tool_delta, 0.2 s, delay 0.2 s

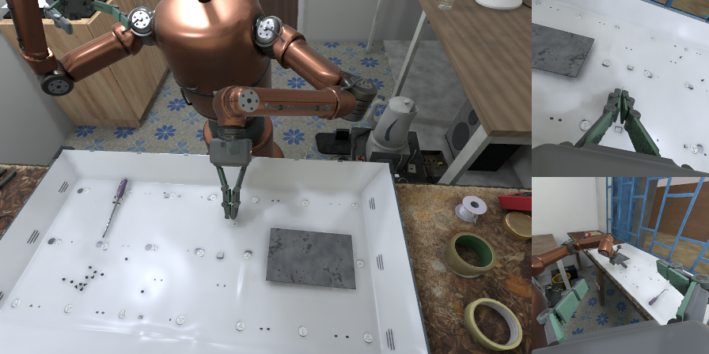R -431 335 738, 70 24 -67, -59 -32 -74, 138. L -119 631 368, -6 73 -69, -100 0 9, 2. Camera 682, -4 80 60, 100 5 0

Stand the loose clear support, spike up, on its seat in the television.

R500500500 L499500500500500500515
